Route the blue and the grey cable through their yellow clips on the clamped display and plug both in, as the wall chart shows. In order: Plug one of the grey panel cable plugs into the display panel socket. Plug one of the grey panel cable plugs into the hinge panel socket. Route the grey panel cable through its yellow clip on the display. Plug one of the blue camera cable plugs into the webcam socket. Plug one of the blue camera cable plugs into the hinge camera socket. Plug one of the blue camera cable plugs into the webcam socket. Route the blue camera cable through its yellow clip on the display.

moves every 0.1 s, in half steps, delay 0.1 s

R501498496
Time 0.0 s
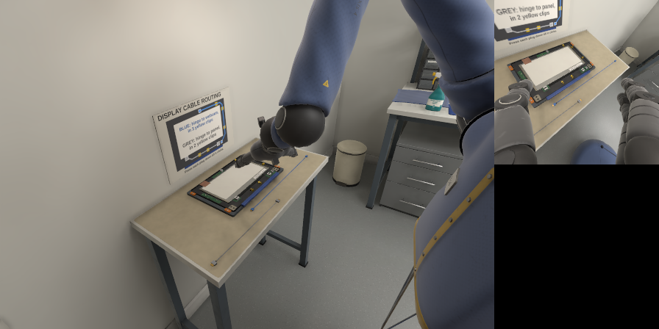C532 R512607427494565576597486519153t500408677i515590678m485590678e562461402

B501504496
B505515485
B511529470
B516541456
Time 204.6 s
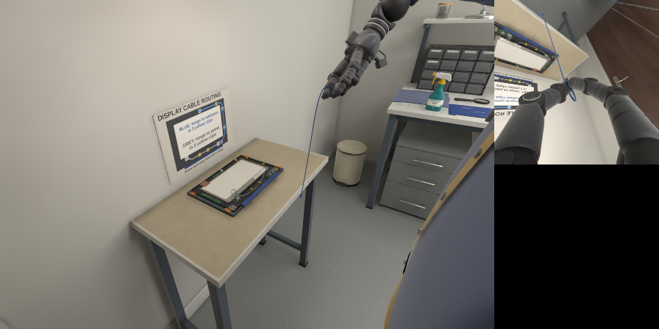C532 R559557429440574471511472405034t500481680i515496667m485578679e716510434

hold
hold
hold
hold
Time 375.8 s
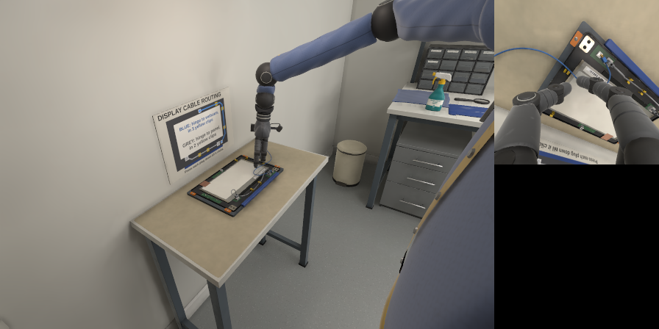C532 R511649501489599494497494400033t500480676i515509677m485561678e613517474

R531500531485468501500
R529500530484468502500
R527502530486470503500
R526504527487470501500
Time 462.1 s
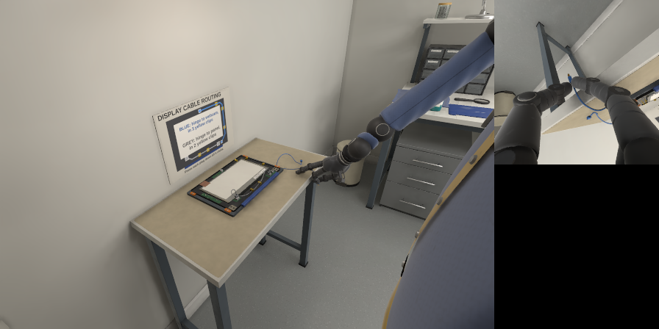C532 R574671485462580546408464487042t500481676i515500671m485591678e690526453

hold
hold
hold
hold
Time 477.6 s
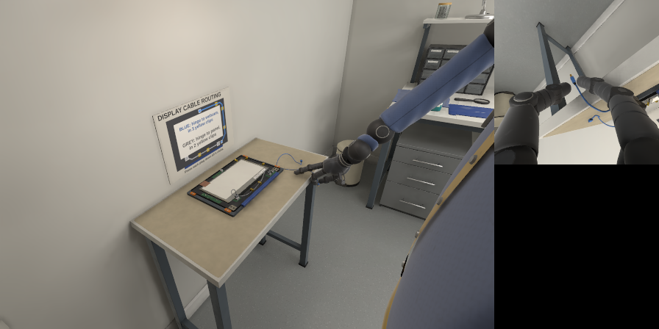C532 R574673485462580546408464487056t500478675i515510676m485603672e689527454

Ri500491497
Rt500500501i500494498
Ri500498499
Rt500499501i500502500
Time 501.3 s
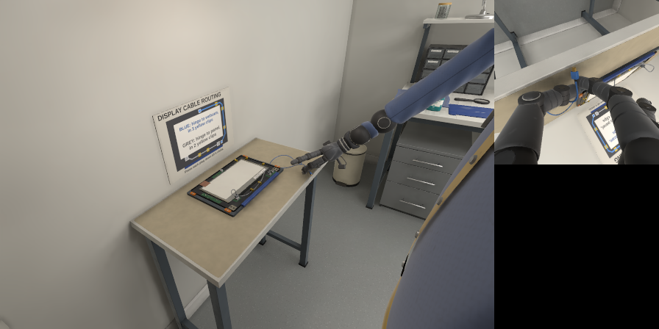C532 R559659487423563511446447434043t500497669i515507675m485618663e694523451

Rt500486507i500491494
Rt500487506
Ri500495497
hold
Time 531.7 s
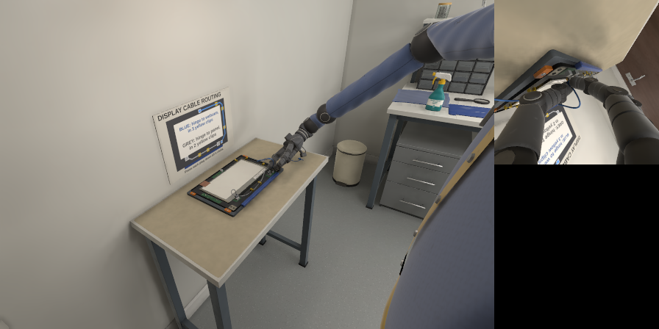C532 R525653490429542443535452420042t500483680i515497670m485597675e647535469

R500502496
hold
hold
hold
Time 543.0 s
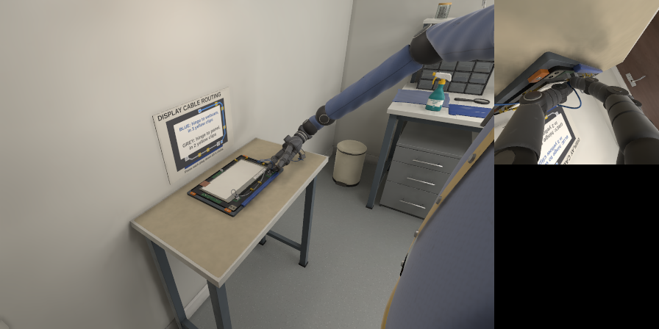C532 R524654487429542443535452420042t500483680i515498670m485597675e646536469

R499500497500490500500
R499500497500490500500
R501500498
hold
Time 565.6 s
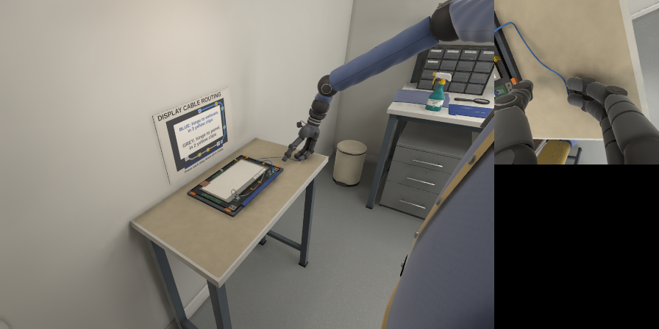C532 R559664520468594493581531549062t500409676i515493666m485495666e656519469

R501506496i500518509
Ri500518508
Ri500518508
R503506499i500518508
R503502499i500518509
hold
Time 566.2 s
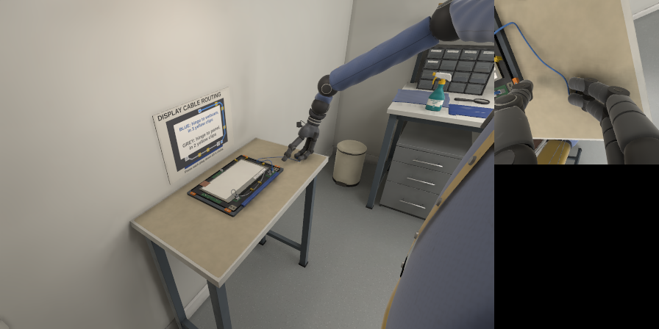C532 R558663519468594493581532550064t500409676i515496666m485496667e656519469

Ri500515508
Ri500512508
Ri500510507
Ri500507506
R504504495500506500500i500506506
R507504494500518500500i500505506
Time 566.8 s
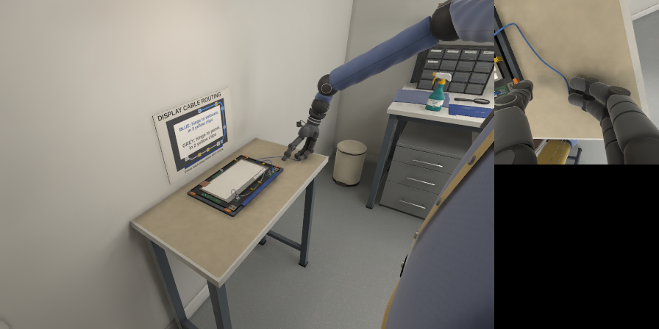C532 R558663520468594493581531549065t500409676i515497667m485496667e657519468

R511504494498528499500i500505505
R512502492499534497500
R509502493501534498500i500509504
R509502493500534500500i500512504
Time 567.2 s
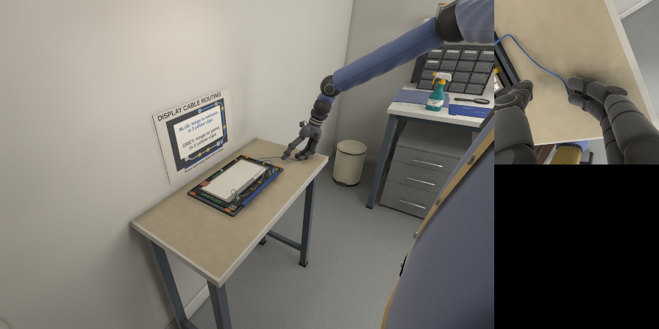C532 R560663520467594498588531535063t500409676i515493667m485496667e661519467

R511500494500534500500i500513504
R510500491500536500500i500513504e510504497
R509502493500536500500i500511503
R509502493498534499500i500507504
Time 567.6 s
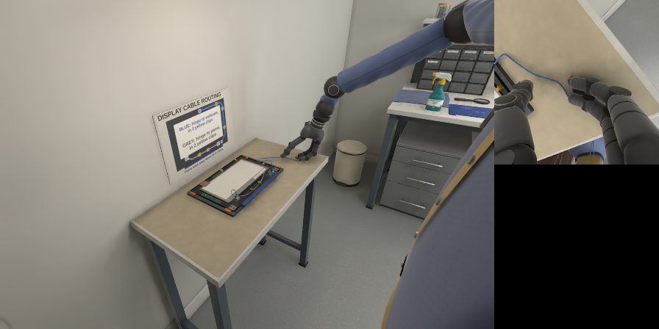C532 R562663519468594508595531509067t500409676i515501668m485496667e666520465

R507498492500534500500i500496500
R508498490500534500500i500490499
R508498490500534500500i500489498
R505498491500534500500i500489497
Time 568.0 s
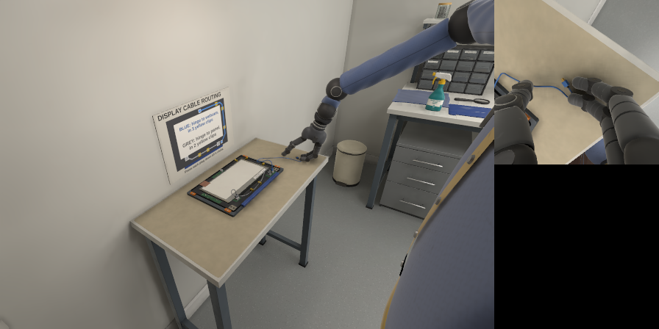C532 R563663518470595514594531488066t500409676i515500669m485495666e669521464

R508498490500534500500i500497498
R508498490500534500500i500502500
R507496492500534500500i500504500
R507496494501534498500
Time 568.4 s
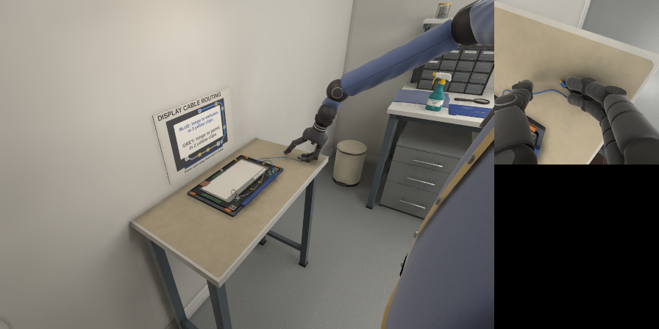C532 R565664517474595520588531465062t500409676i515492667m485495666e670522464

R507498492501534498500i500502500e490502505
R505498491500534500500e490500505
R505498493500528500500
R504496495501516498500
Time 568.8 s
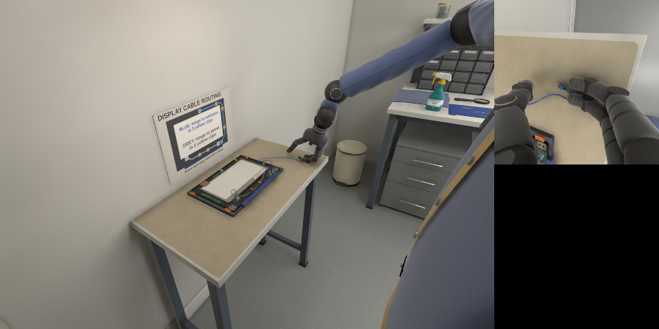C532 R566664516480595526577531445063t500409676i515496667m485495666e669522464

hold
hold
hold
hold
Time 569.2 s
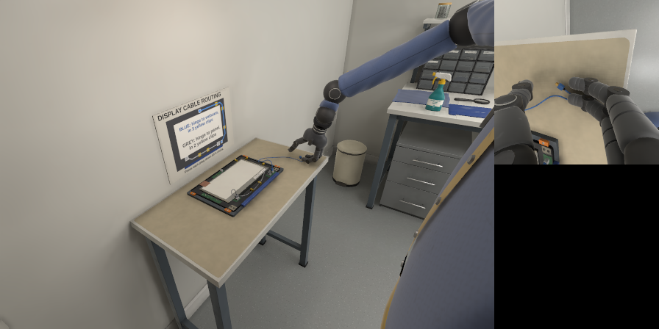C532 R567663516483595528573531439064t500409676i515496667m485495666e668522464

hold
R499488497
R499480497500498500500
R498478499502492501500
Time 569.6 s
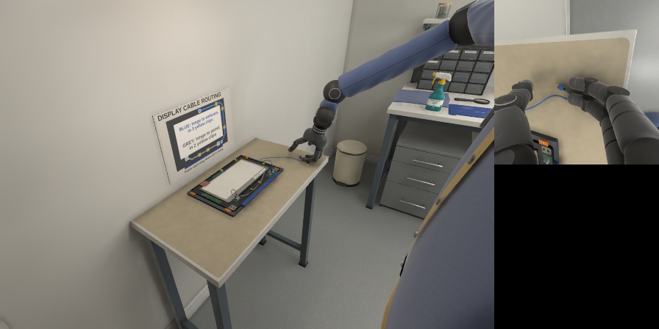C532 R567663516483595528573531439064t500409676i515496667m485495667e668522464

R500482500502486501500
R499488502504478501500
R496492505506472500500
R496496505506468500500
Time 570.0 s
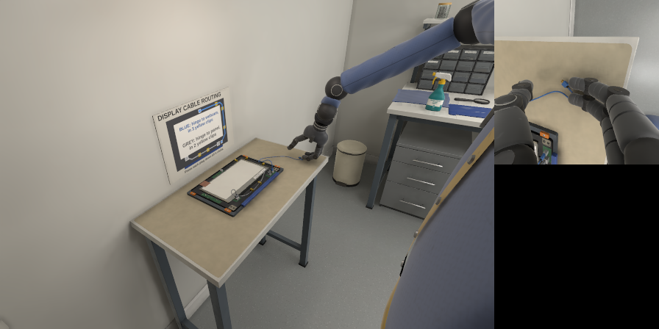C532 R567660517480594527579532447064t500409676i515496667m485496667e671521463

R496494505506466502500
R497494503506466502500
R497494503506466502500
R498494506504466500500
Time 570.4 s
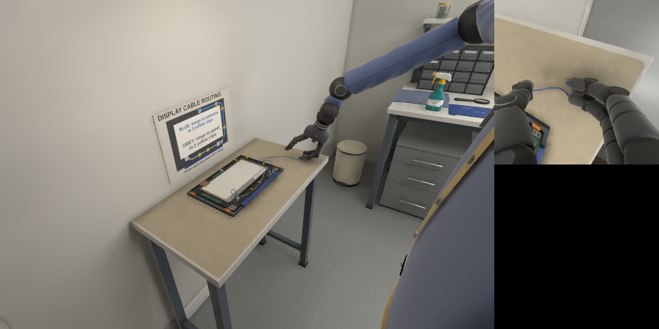C532 R565660518473593525589534469064t500409676i515496667m485496667e674521462

R497494507504468501500
R495494507506468502500e497498501
R497496503506468502500e500496500
R494494504506466502500
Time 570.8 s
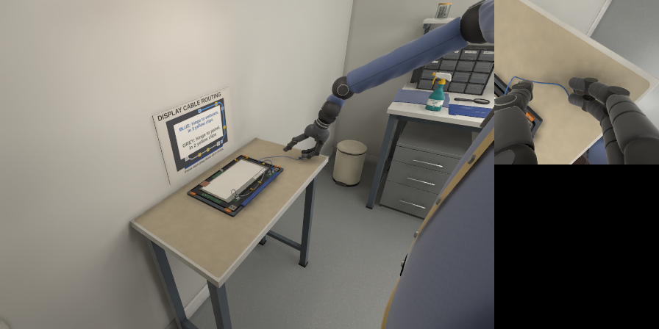C532 R565659520467592521593535492064t500409676i515496667m485496667e675520462

R499496504506468500500
R497494503504480501500
hold
hold
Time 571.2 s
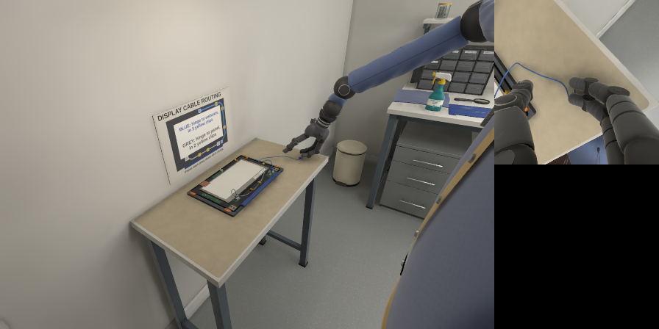C532 R564659521463591517593536513064t500409676i515496667m485496667e675519462

hold
R497498501
R493502502
R493508502
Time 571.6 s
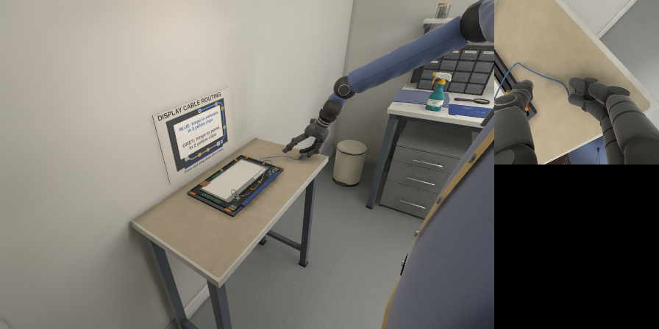C532 R563659521462591517592536513064t500409676i515496667m485496667e675519462

R498510499
R501510498
R501508496
R500506496
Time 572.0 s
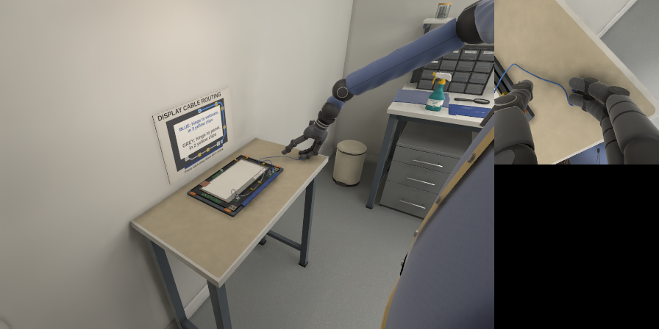C532 R563662522462591516592536513064t500409676i515496667m485496667e673521463

R500506496
R499504497
hold
R499500497m500503502
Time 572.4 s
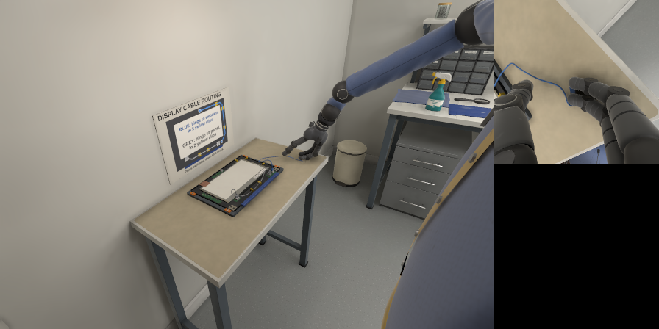C532 R563663522462591517592536513063t500409676i515496667m485494666e672521463

Rm500504504
Rm500506505
Rm500507506
Ri500501501m500509506
Ri500500501m500510507
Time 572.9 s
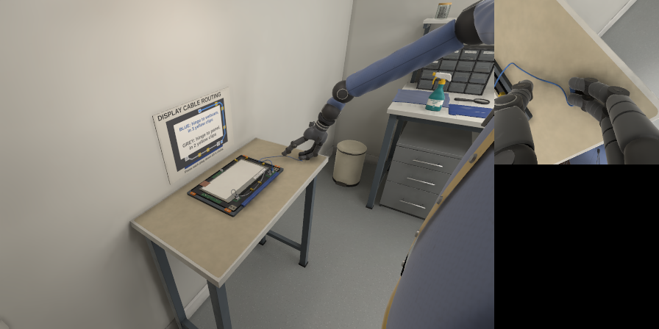C532 R563663522462591516592536513064t500409676i515496667m485495667e672521463

Rm500511506
Rm500505503
Ri500500499m500504502
R503504497501508498500
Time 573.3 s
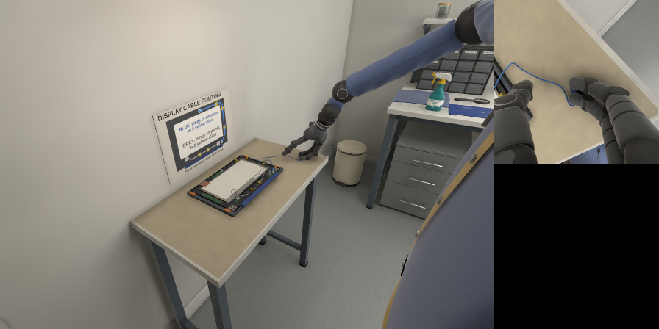C532 R563663522462591516592536513064t500409676i515496668m485496667e672521463

R506502496501522498500i500501499m500503502
R507502492502532501500i500501500m500505503
R509502493502536501500m500507504
R510502491500536500500m500508505e495502502
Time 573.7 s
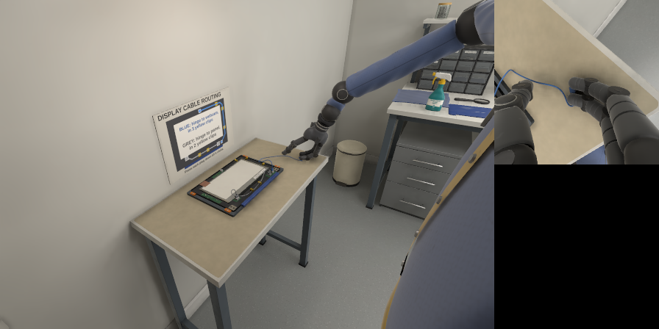C532 R564663521465591522593536498063t500409676i515496666m485494666e674522462

R510502491501534498500m500511506
R509502493501534498500m500513507
R510502491501536498500m500514508
R511504489500536500500m500515508
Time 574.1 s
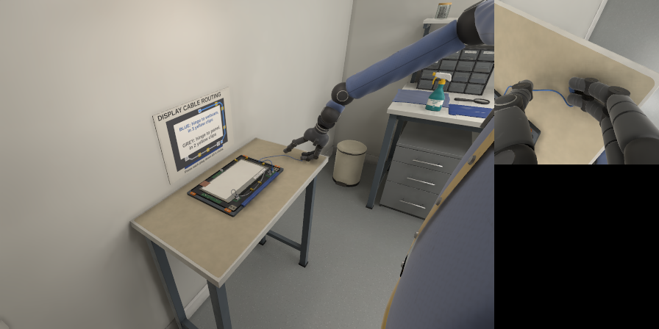C532 R565663521472591530590536475064t500409676i515496666m485495666e673522463

R511504489501534498500m500516509
R513504490501534498500
R511504489501534498500
R511506487501536498500
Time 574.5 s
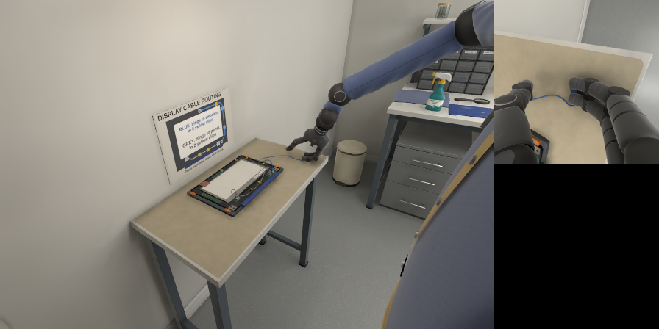C532 R567663520479591535582536456064t500409676i515496666m485496667e672523463

R511506489501536498500
R510506491501526498500
Rm500515508
hold
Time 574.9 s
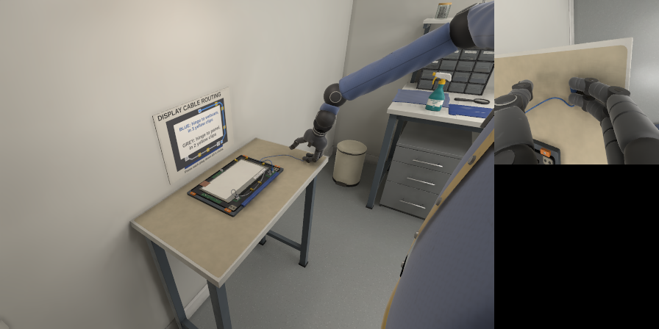C532 R568663519487591539569537438064t500409676i515496666m485496667e669524464

hold
R507506492501514496500m500515507e477502508
R511504487500528496500e468506511
R510504485499534497500e468508511
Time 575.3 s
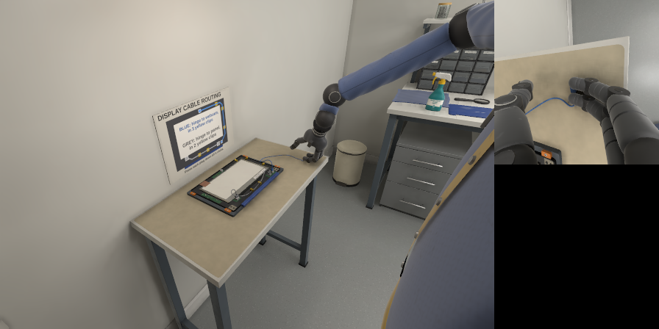C532 R569663518489591540567537435064t500409676i515496666m485496667e667524464

R512504485501536498500e468508511
R511504487501534498500
R511504487500534496500m500514508
R511504487500536496500
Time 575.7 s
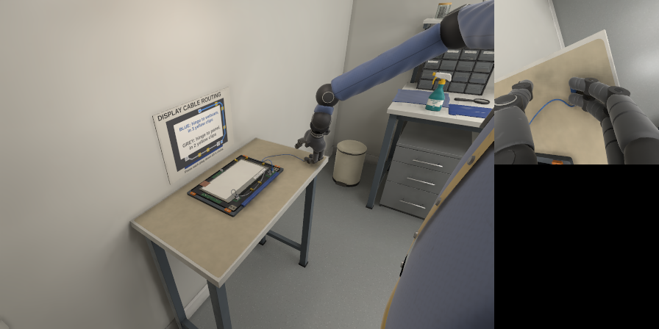C532 R571663516500591541546536419065t500409676i515496666m485497667e661525467

R510504487500536496500m500512508
R510504487501534498500
R510504487499534497500m500511507
R510504485500536496500
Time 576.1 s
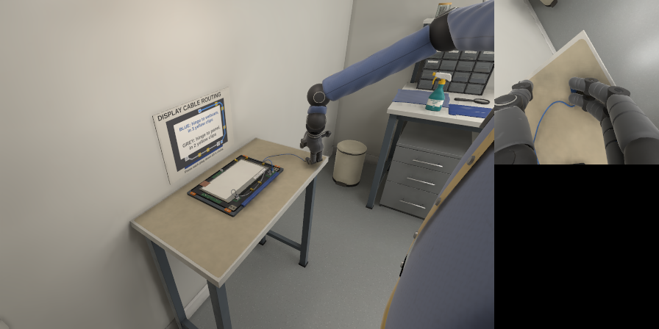C532 R572663515509591540528536411065t500409676i515496666m485496668e656526468

R508504486500536496500m500511506
R508504486500536496500
R509504488499532497500m500512506
R508504490499520497500
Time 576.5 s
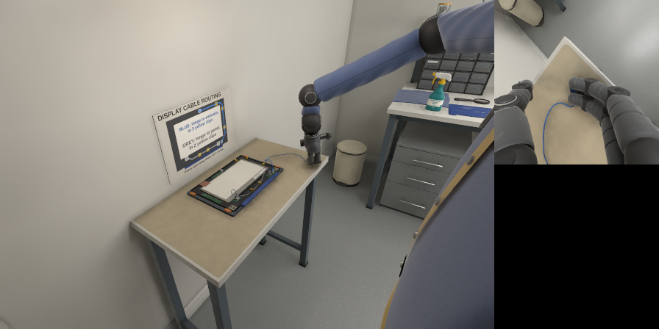C532 R574663512520591536502536407064t500409676i515496666m485495667e648529470

Rm500513506
Ri500500501m500514506
Rm500514507
Ri500500502m500515508
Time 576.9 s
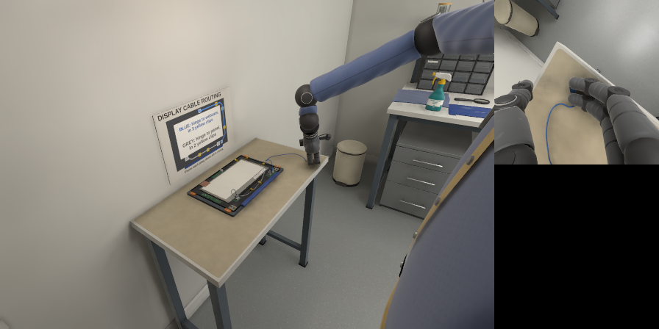C532 R574663512522591534496536407064t500409676i515496667m485496666e647529470

hold
R502502494501502498500m500514508
R503504493501514498500m500513508e479500505
R504504489499526497500m500512508e466506506
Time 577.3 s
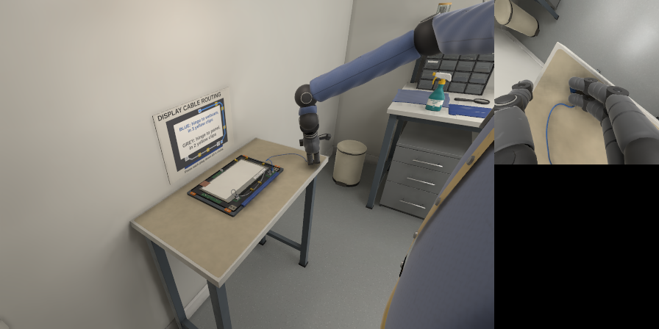C532 R574663511523591534495536407064t500409676i515496668m485496667e645529470

R505504487499532497500i500501499m500511508e464510505
R505504487499534497500i500501498m500510507e461504506
R507504488499534497500e456490509
R507502488499534497500e451486509
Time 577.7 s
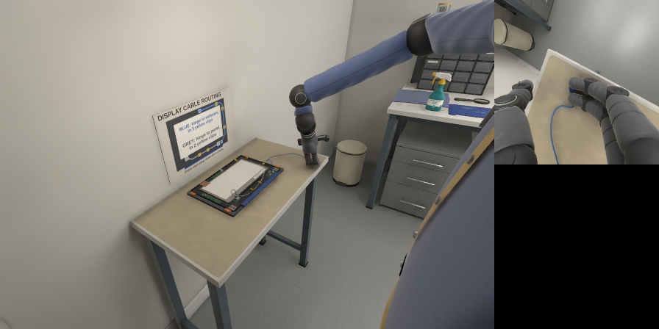C532 R574663510529591529477536410064t500409676i515496667m485495667e640529471

R507502488499532497500e450486508
R506504490499534497500e452484507
R504502489499534497500e450486507
R504502489499534497500e460496504
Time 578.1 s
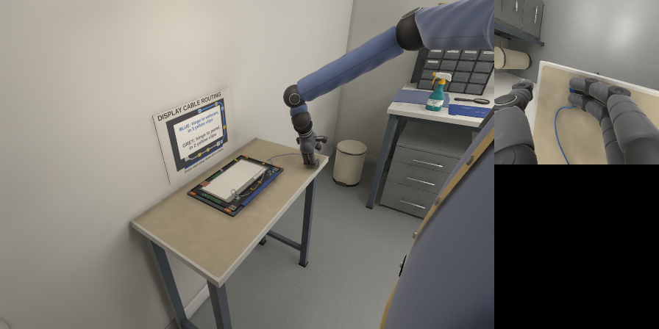C532 R575663508535591520453536419064t500409676i515497666m485495667e630523473

R504502491499534497500e463498503
R504504491499534497500e458494503
R502502490498534499500e467500502
R502502490498534499500e478510500
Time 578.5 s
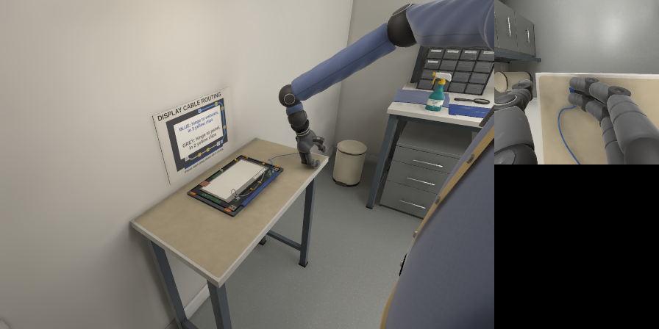C532 R575663506539591512438536431064t500409676i515497666m485495667e625521474

R504504489498534499500i500498502m500501500e478516500
R504504489499532497500m500502499e477508500
R503502493499520497500i500497502e474504501
R501500496498508499500m500505502
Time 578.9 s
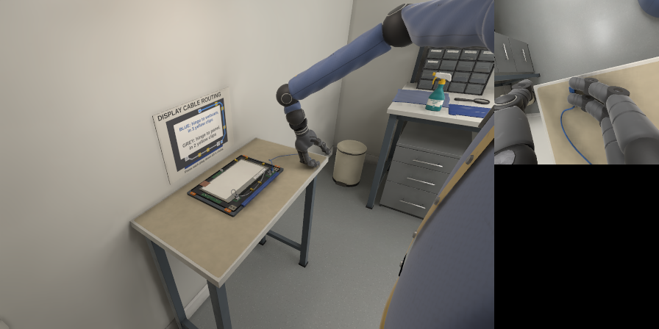C532 R575663505540591503423536447063t500409676i515496668m485494666e622522474

Ri500500499m500508504
Rm500509507
R501500496i500502499m500510508
Rm500509507
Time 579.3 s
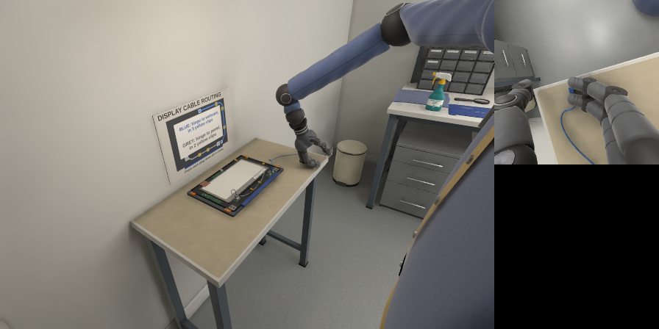C532 R575663504541591501421535449063t500409676i515495668m485495665e621521474

Rm500510507
R500502494498506499500m500511508
R498502493498520499500i500502499
R498504493500530500500m500512508e471502502
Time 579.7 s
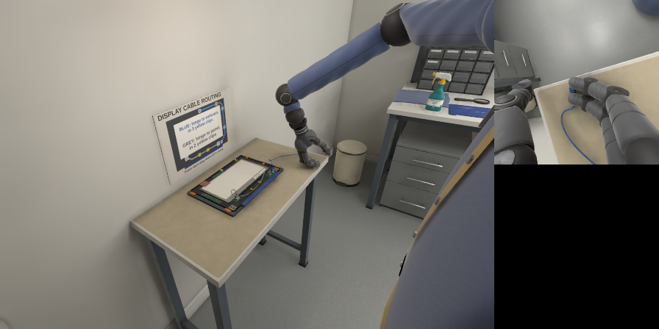C532 R575663504541591500421535451064t500409676i515496667m485495667e621521474

R499504491500534500500m500513507
R499504491498534499500m500515507e474502501
R500504489498536499500i500500501m500516507e474500501
R499504491498536499500i500499502m500517507e477500500
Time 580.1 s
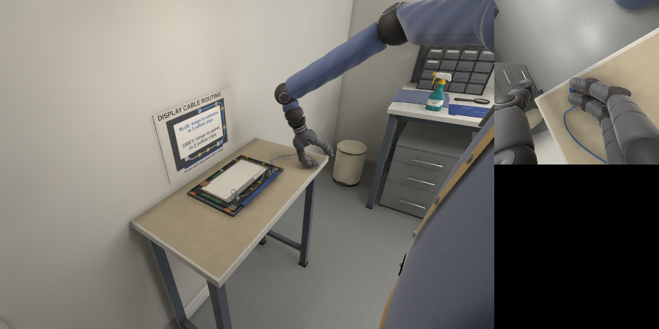C532 R574663503540591491412536470064t500409676i515497666m485495667e618520474

R499504491498536499500i500498502
R497504490498536499500i500496501
R495504490498536499500m500515508
R497504490497528501500i500497499m500512508
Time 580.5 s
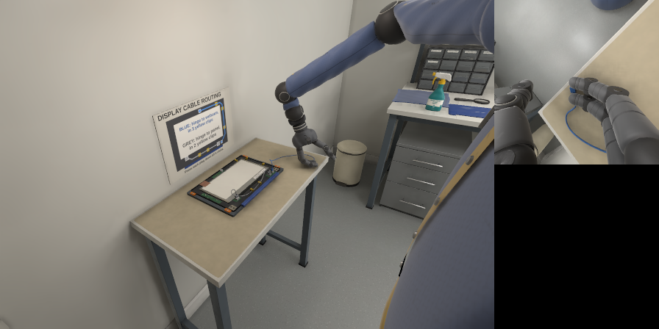C532 R573663502536591482407536494065t500409676i515496668m485497667e617520474

Ri500499497m500510507
R501504492498504499500i500502497m500507506
hold
R503504493i500503501m500499500
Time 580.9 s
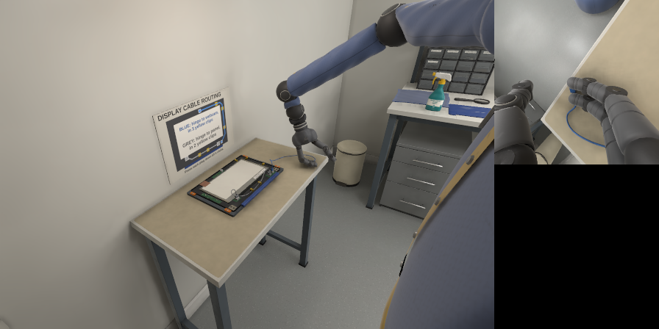C532 R572663502534591477407536505063t500409676i515494666m485496667e618521474

Ri500501502m500500501
hold
Rm500503503
Rm500506505
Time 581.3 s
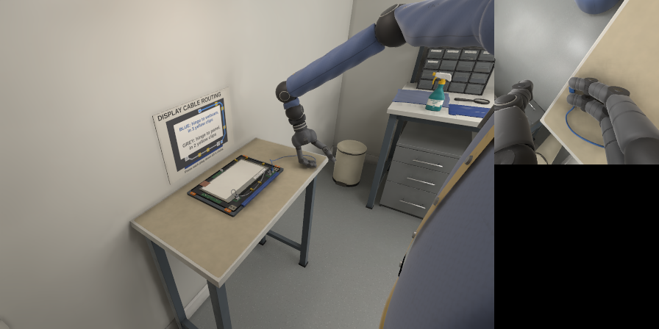C532 R572663501534591477407536505063t500409676i515496667m485493665e618522474

Ri500501501m500509506
R504498495m500511507
R504494495m500513508
R504488495i500501500m500514507
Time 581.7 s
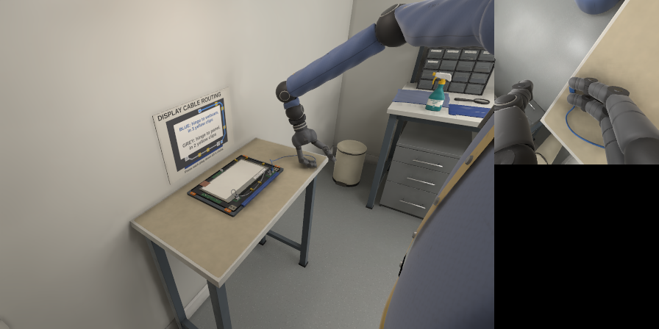C532 R572663501534591477407536505064t500409676i515496667m485495667e618521474

R501482496m500513506
R495476507i500500499m500510503e480484501
R488470519m500501499e463472501
R480472540m500493495e446484501
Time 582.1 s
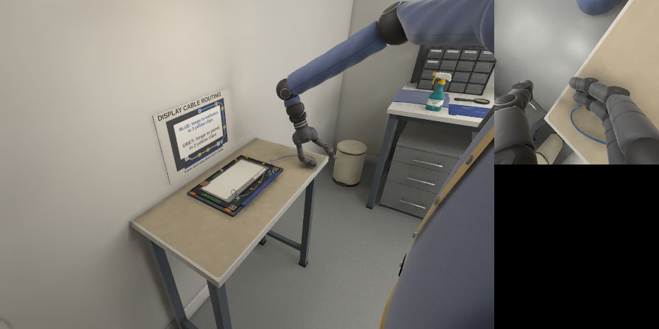C532 R572660502534591477407536505070t500409676i515497667m485506672e618519474

R476480557m500490495e435504496
R481490550m500492497e439514496
R488494530
R498496510
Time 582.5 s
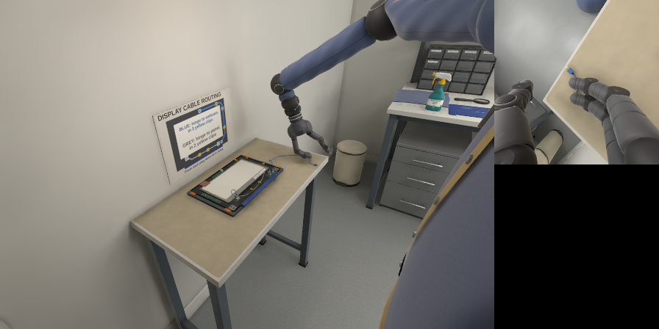C532 R568657512534591476407536505066t500409676i515496667m485498668e608516474

hold
hold
hold
hold
